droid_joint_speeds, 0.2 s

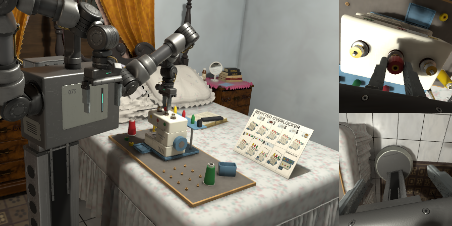R joints 163 15 -122 119 -44 56 -162, 373 -110 1222, 0 0 -100, 0 -100 0, 110. L joints 151 47 68 118 47 18 164, 15 660 980, 0 0 -100, -97 25 0, 29. Torso joints 705. Base. Camera 1148 -764 1529, -58 75 -30, 77 63 7

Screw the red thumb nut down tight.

[0.00, 0.00, 0.00, 0.00, 0.00, 0.00, 0.00, 0.00, -0.06, 0.04, -0.04, -0.03, 0.14, 0.02, -1.04, 0.81, 0.000, 0.000, 0.000, 0.00]
